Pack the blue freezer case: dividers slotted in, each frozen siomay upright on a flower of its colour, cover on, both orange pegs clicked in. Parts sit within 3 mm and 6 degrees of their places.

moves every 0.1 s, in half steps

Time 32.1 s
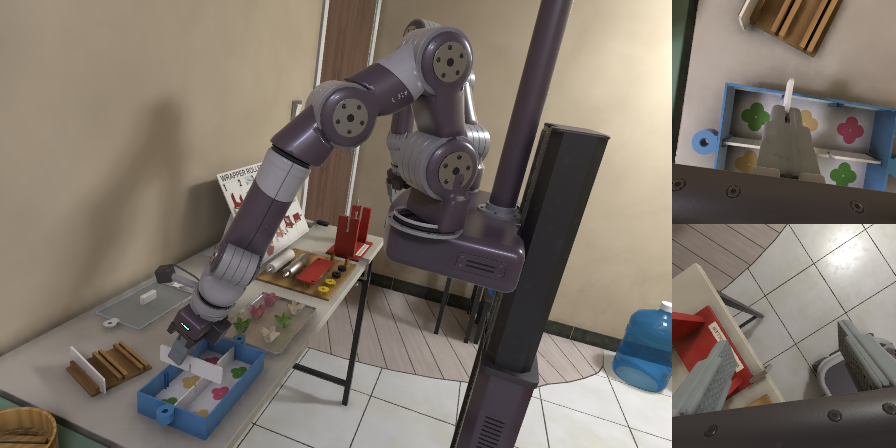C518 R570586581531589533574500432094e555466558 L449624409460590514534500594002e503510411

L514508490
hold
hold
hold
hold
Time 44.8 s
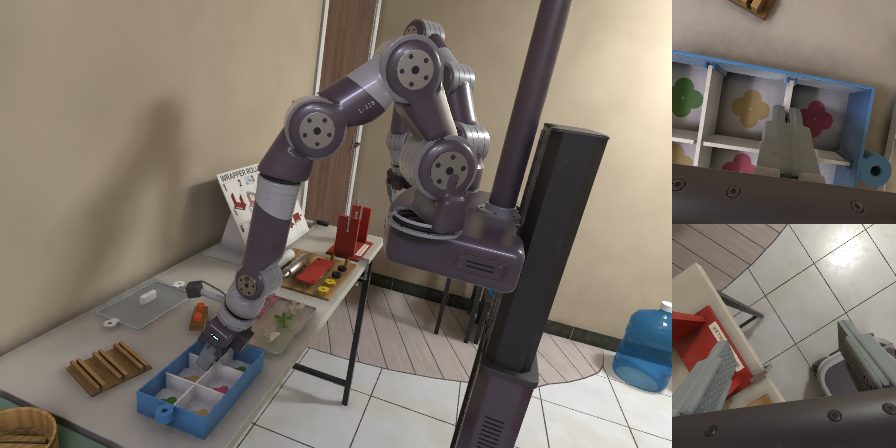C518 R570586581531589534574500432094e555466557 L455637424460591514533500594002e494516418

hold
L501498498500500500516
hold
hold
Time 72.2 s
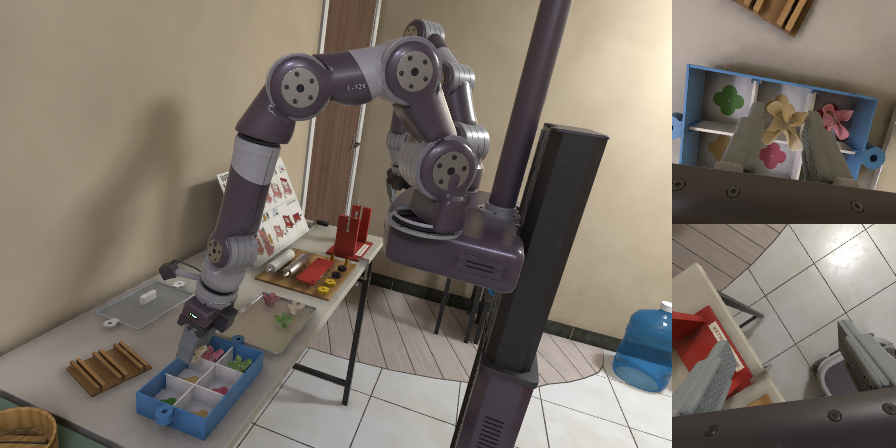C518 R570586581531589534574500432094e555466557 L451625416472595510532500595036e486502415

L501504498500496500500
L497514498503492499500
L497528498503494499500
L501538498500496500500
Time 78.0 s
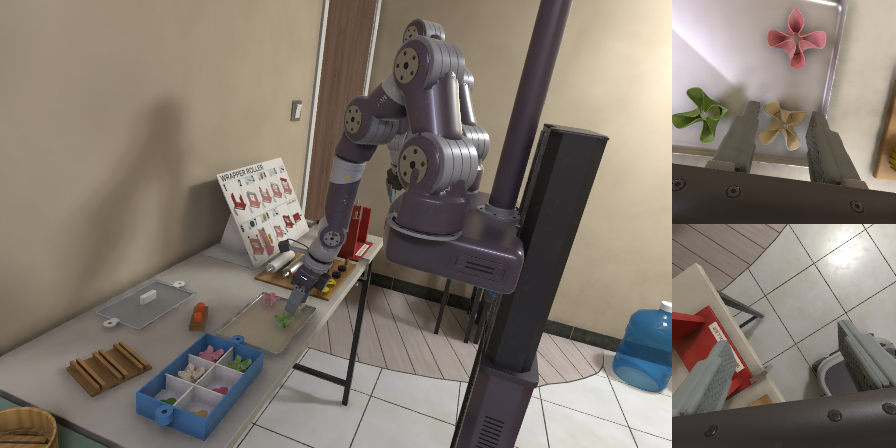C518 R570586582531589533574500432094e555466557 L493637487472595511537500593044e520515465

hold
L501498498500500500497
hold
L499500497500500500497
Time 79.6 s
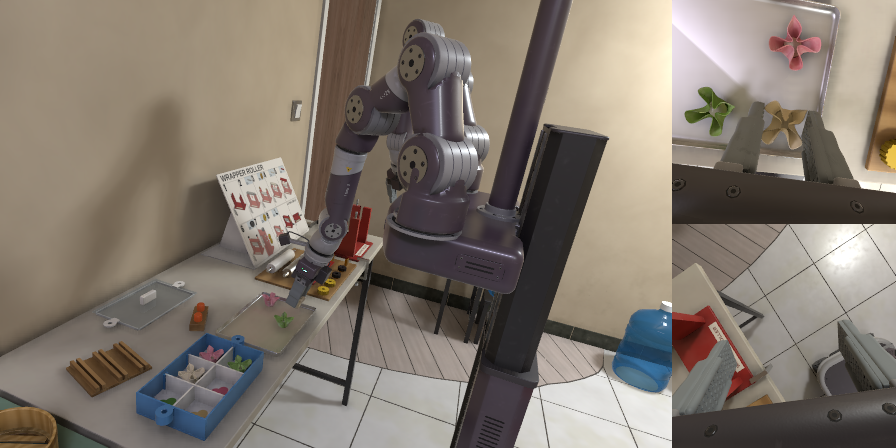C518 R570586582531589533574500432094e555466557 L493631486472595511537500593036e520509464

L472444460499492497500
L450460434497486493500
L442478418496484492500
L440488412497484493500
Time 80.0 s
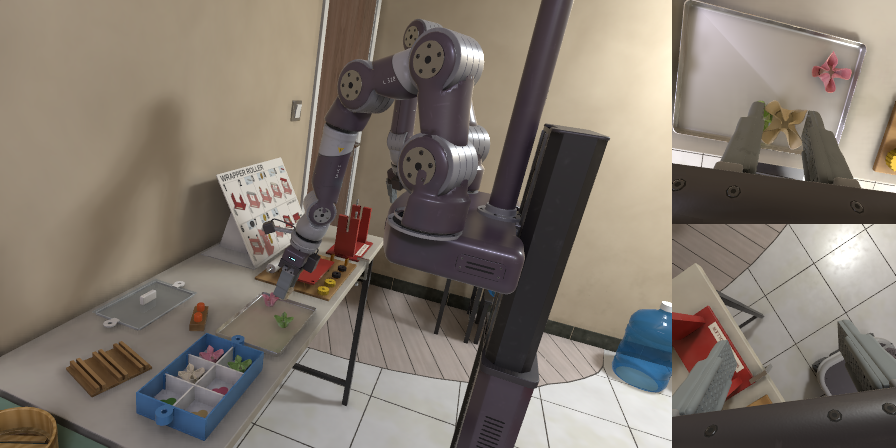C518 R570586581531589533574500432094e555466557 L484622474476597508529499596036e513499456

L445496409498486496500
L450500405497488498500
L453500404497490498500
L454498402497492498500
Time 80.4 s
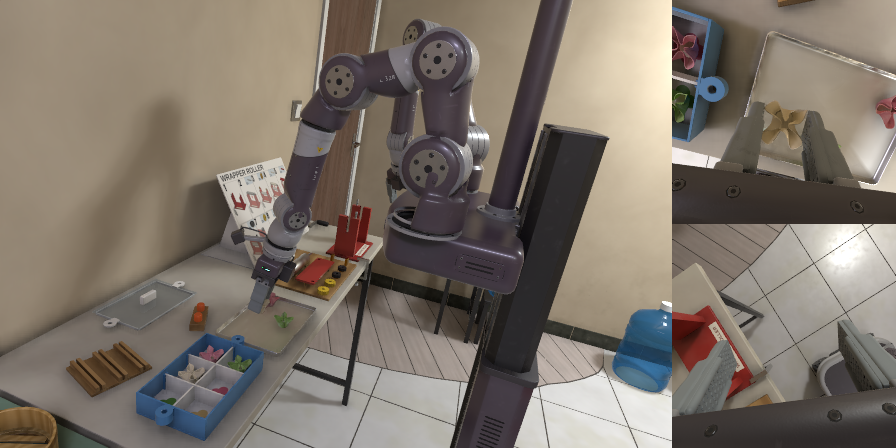C518 R570586581531589533574500432094e555466557 L473622455479598505521499598036e506499443

L460498401498494499500
L465500400
L469500398498500503500
L473500396
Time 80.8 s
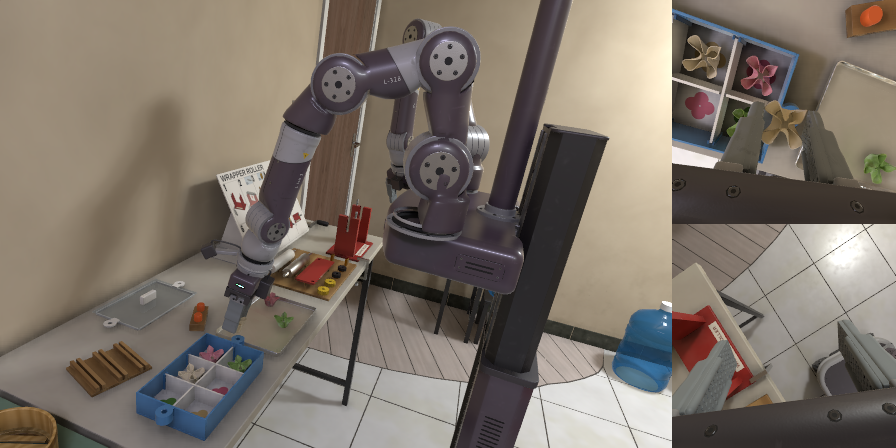C518 R570586581531589533574500432094e555466557 L465622435479598505519499598036e503500430

L479500395498504503500
L484500394497508505500e509512439
L490500395498510506500e507510440
L495502399500510507500e504512440
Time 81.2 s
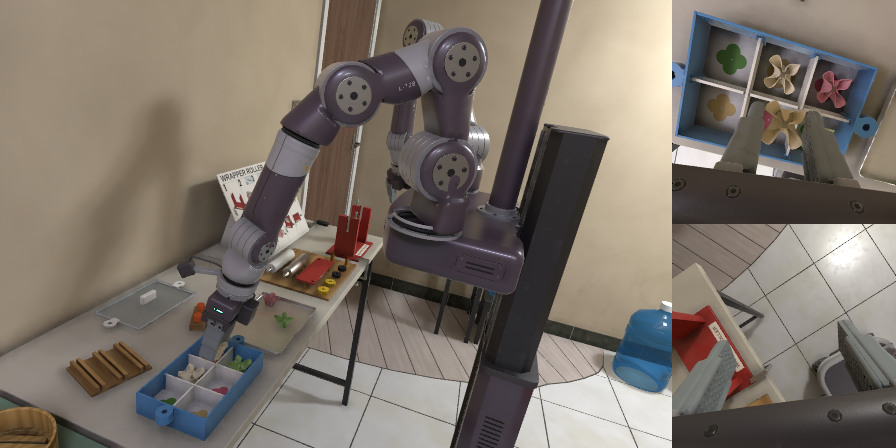C518 R570586581531589533574500432094e555466557 L461622413476597507524499597036e505503416

L498506410500512507500e503516445
L501510426498512506500e502518453
L501512448499508504500e500518467
L501514469e499516480
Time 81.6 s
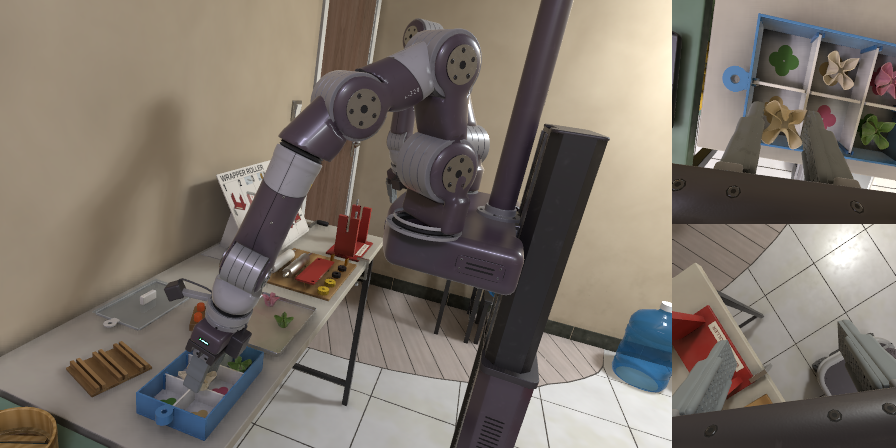C518 R570586581531589533574500432094e555466557 L461624397472596510532499595036e506506406

L502508487499502502500e497510491
L502502497e501502498
hold
hold
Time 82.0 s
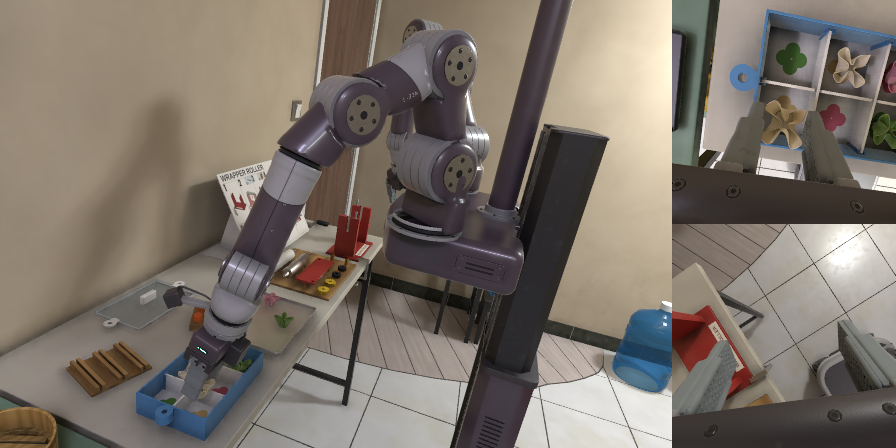C518 R570586581531589533574500432094e555466557 L461625396472595510532500595036e506508405

L501510498500498500500
L500522500503496499500
L502532501e487528491
L501538498e485530490
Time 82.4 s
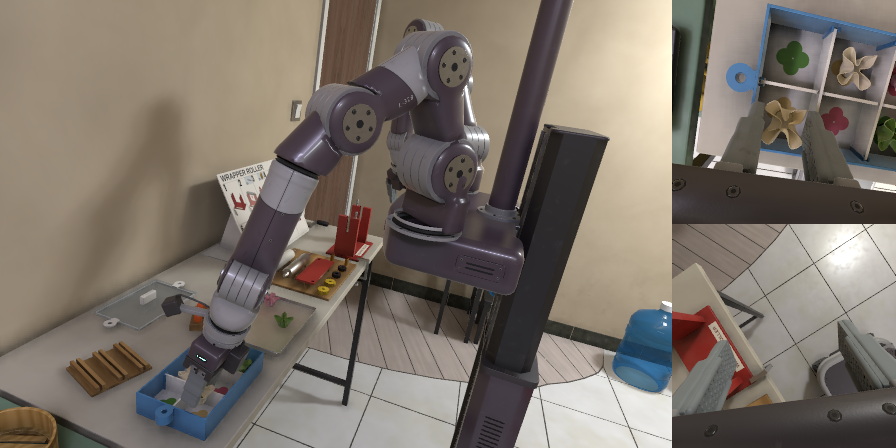C518 R570586581531589534574500432094e555466557 L461630396472595510531499595036e504511404

L501536498
L503528499
L503520499500500500500
L502514501
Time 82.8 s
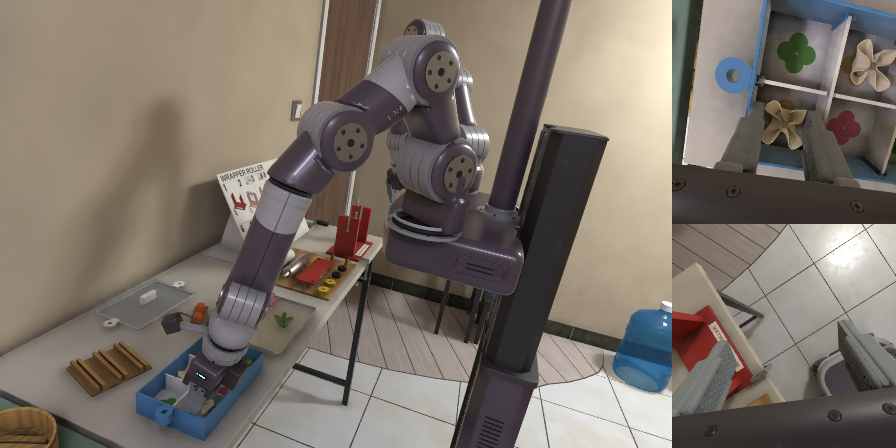C518 R570586581531589534574500432094e555466557 L461636396472596511531498595036e502517403

L500506500
hold
hold
L501500498500500500503
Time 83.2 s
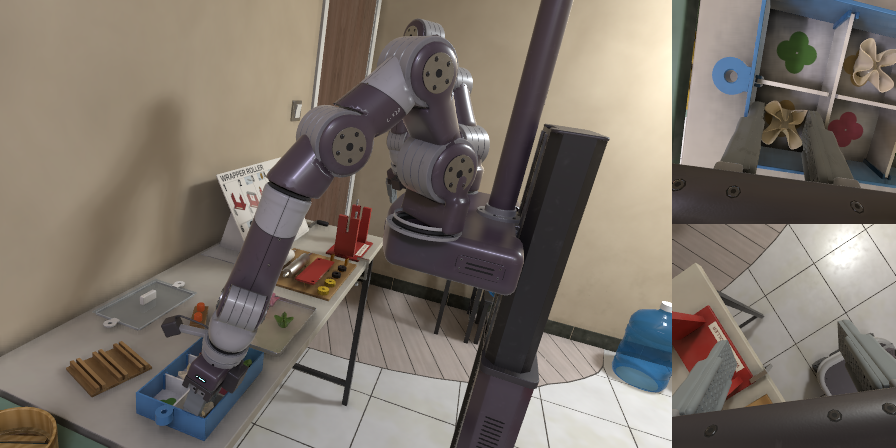C518 R570586581531589534574500432094e555466557 L461637396472595511531498595036e502518403

hold
hold
hold
hold
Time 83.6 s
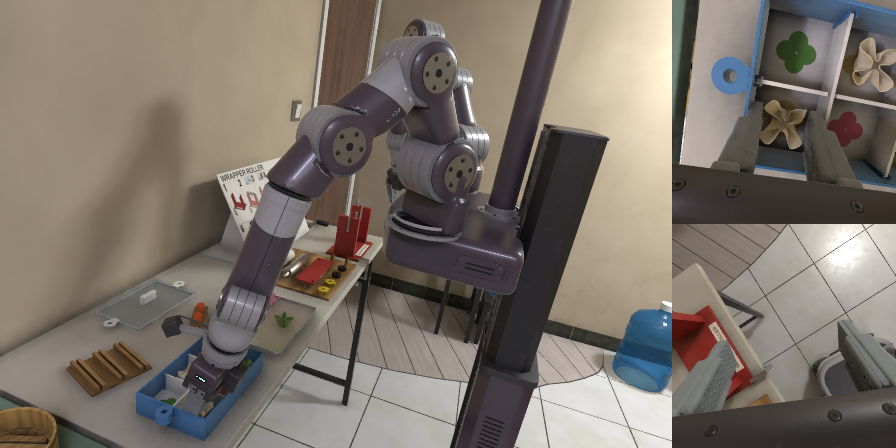C518 R570586581531589533574500432094e555466557 L461637396472595511531498595039e502518403

hold
hold
hold
hold
hold
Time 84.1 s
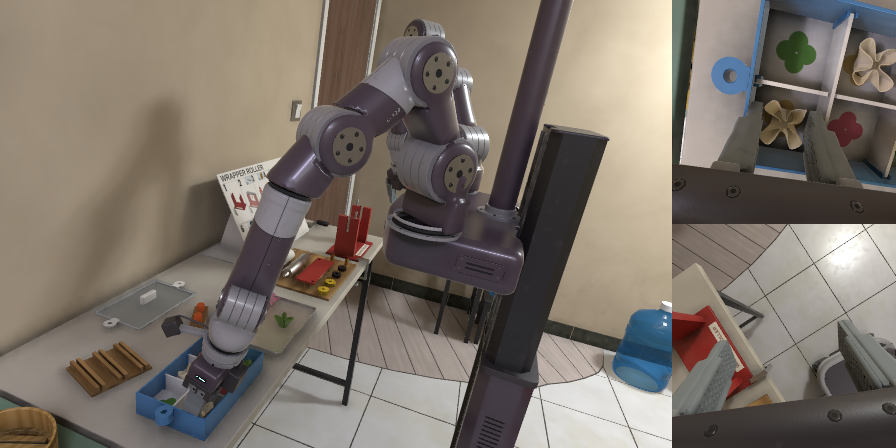C518 R570586581531589533574500432094e555466557 L461637396472595511531498595039e502518403

hold
hold
hold
hold
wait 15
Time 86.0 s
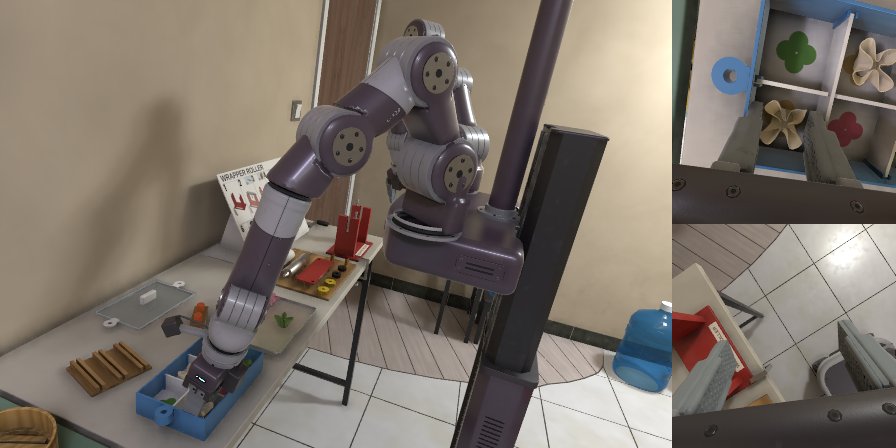C518 R570586581531589533574500432094e555466557 L461637396472595511531498595039e502518403

L501486498e493484496
L501470498e493466496
Re497500505 L502456501e497456498
L504450505
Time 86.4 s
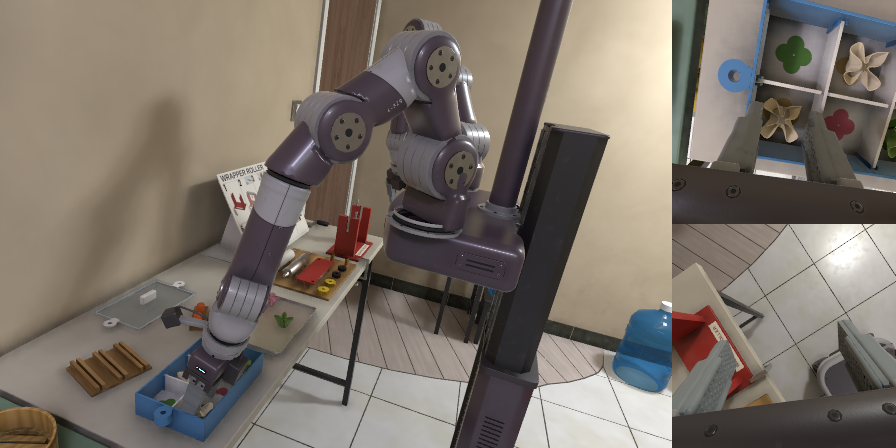C518 R570586581531589534574500432094e554466558 L461632396472595511531498595039e501512402

L503450517501496498500
L503454535499490497500
L503466564499482494500
L504480589500476493507
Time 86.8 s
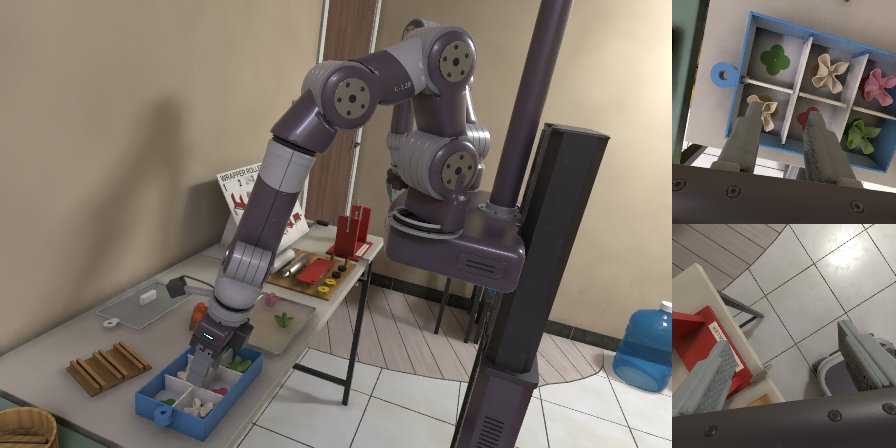C518 R570586581531589534574500432094e555466558 L461622403473596508523499597039e501502409

L506490600500474493500
L508496604502472494500
L509498602501472496500
L513500600501472496500
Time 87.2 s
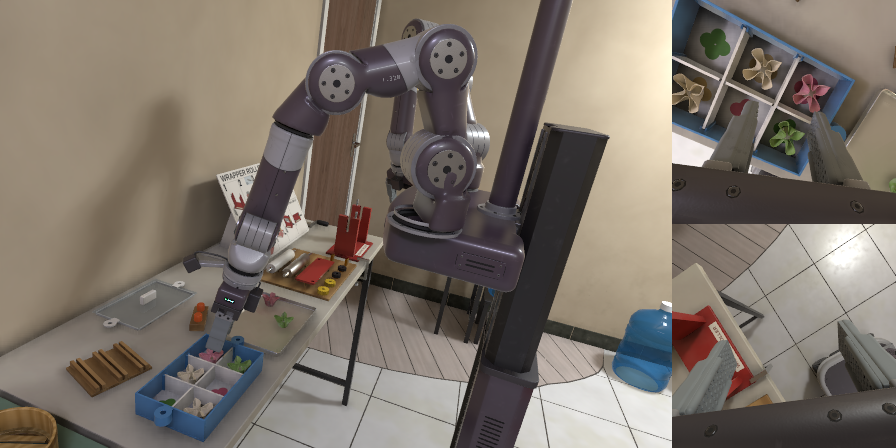C518 R570586581531589534574500432094e554466558 L462621425477597501502500600046e500499425

L515500601502472497500
L516500602503472499500
L519500601503472499500
L522500601503472499500
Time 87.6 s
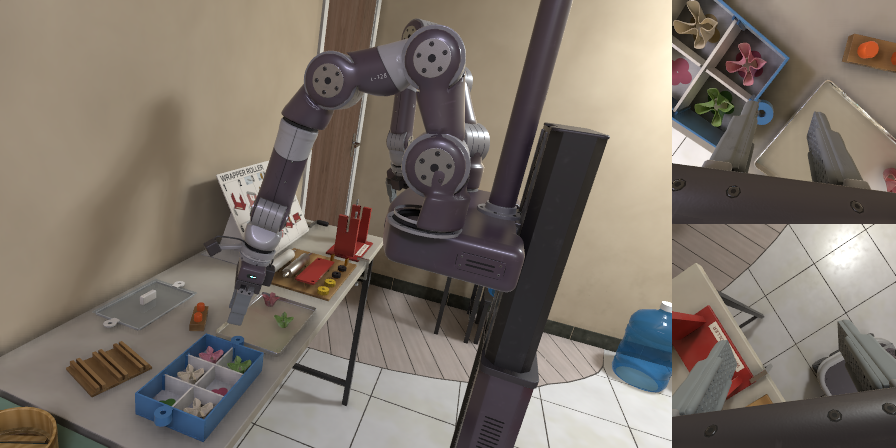C518 R570586581531589534574500432094e555466558 L465621447478598496481500598046e500499442

L523500599502472501500
L524500598501472503500
L527500600501472503500
L530500596501472503500
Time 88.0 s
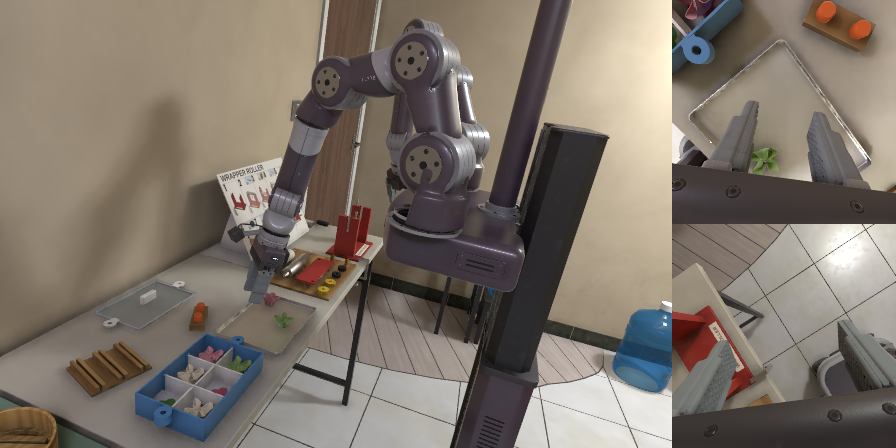C518 R570586581531589534574500432094e555466558 L470621468478597490460500592046e504500458

L530502596499472504500
L530508589498474506500
L529516579499478504500
L524522562498482503500
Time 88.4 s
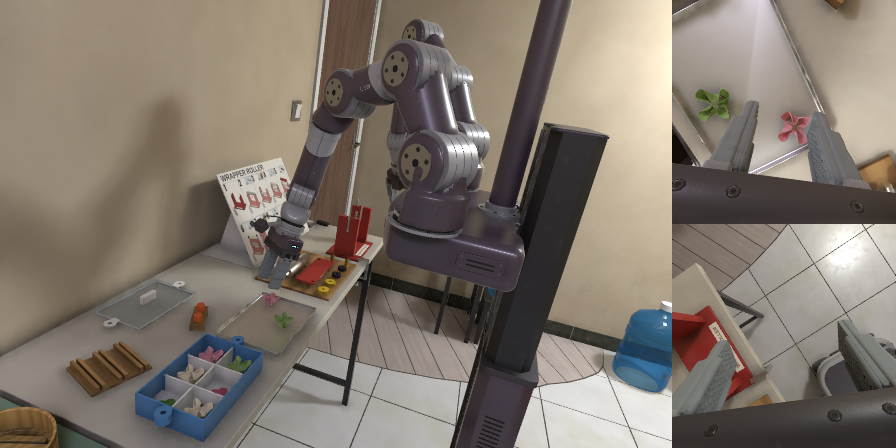C518 R570586582531589534574500432094e555466558 L476623488476596483443500582046e509505473

L515524536499488502500
L508522517502494501500
L502512504
L501504498
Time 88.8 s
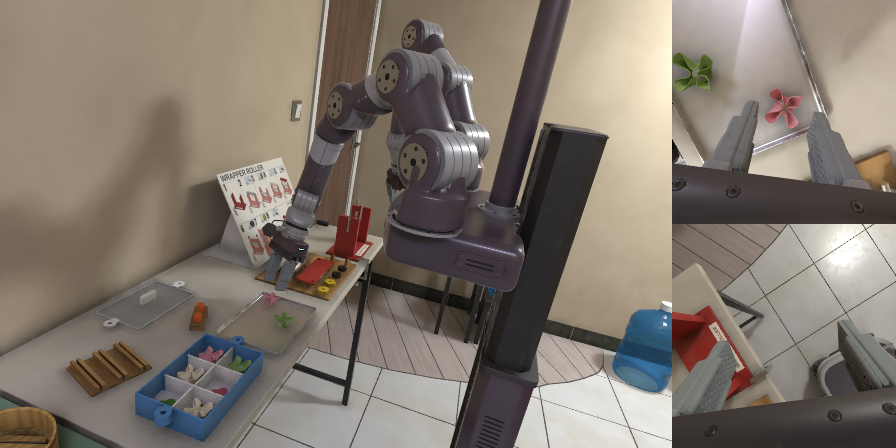C518 R570586582531589533574500432094e555466558 L478628493476595481438500579046e511510477

hold
hold
hold
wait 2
L501498496
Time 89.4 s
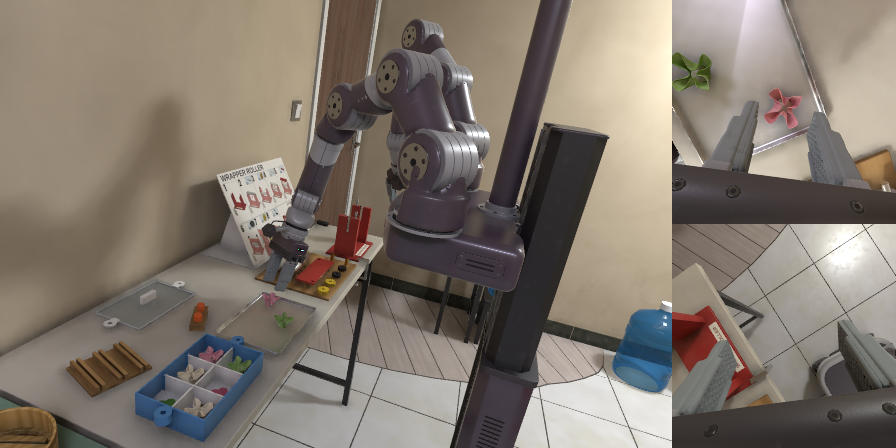C518 R570586582531589533574500432094e555466558 L478628493476595482438500579046e511511477

hold
L499498497
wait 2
L499510497
L498524496
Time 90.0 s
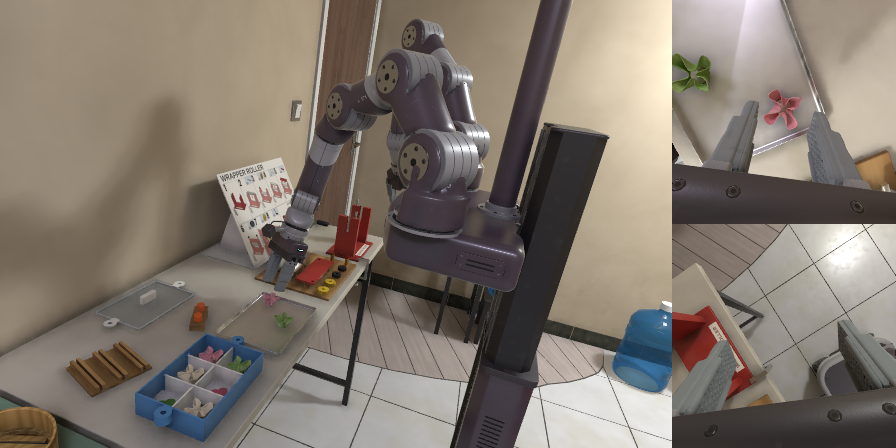C518 R570586582531589533574500432094e555466558 L478629493476595481438500579046e510511477

L496532495
L494532494
L494528494
L496522495
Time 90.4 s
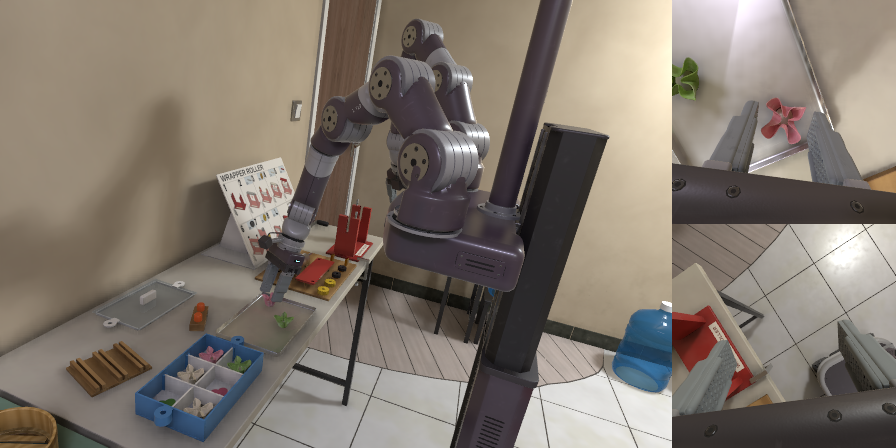C518 R570586582531589533574500432094e555466558 L476636492477595481438500579046e509518478

L499512494
hold
hold
L501498498
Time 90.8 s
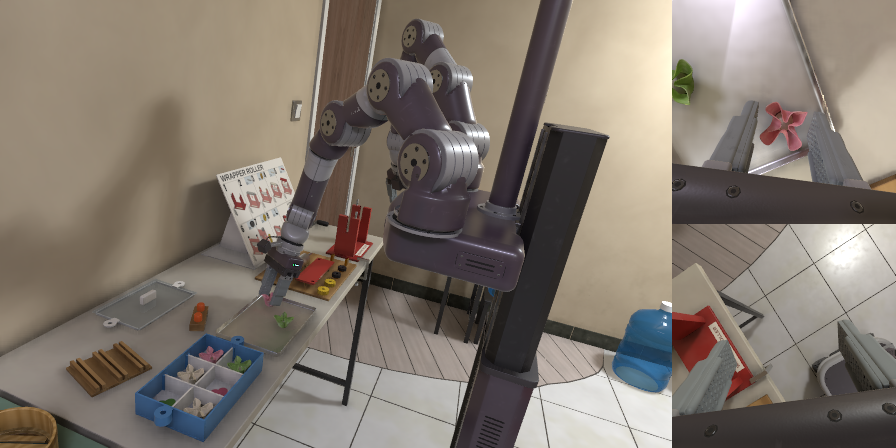C518 R570586582531589533574500432094e555466558 L476637492476595482438500579046e508519478

L501498498500500500497
hold
L501498498500500500497
hold
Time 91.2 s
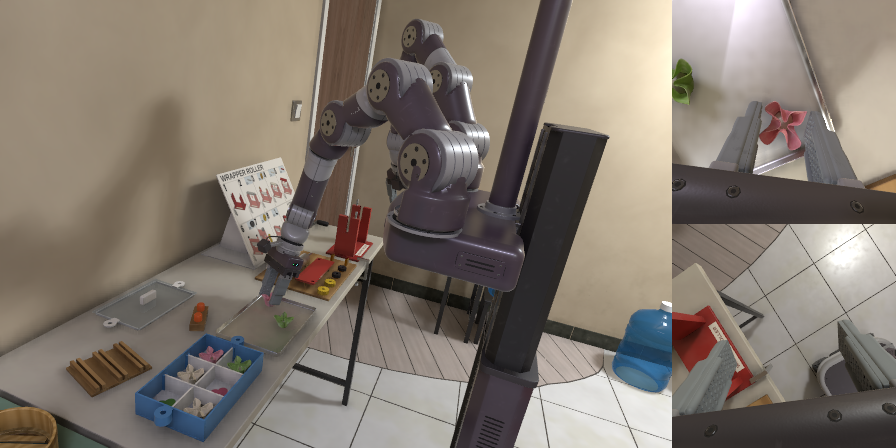C518 R570586582531589533574500432094e555466558 L476637492476595481438500579040e508519478

L501498498500500500497
hold
L502500497500500500497
hold
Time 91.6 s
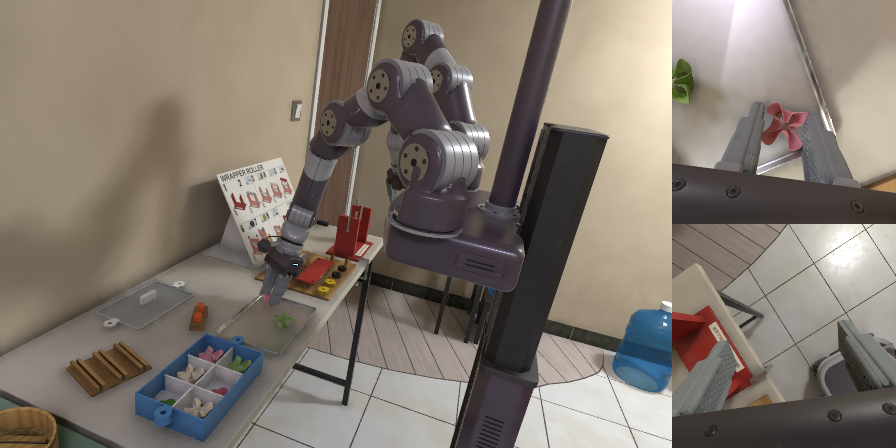C518 R570586582531589533574500432094e555466558 L476637492476595481438500579036e508519478

L501500496500500500497
hold
L501500498500500500497
hold
L501500498500500500497
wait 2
L499484497
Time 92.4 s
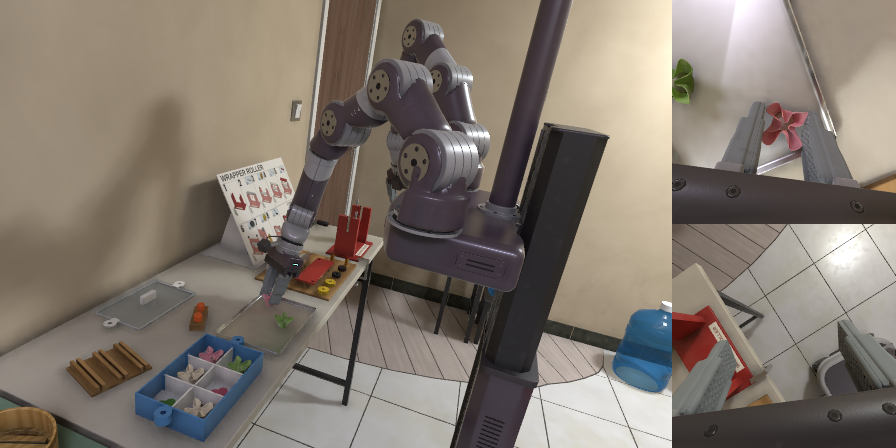C518 R570586582531589533574500432094e555466558 L476637492477595481438501579036e508519478

L501466496
L501446488502498501500
L499434476500496500500
L494444443500490500500
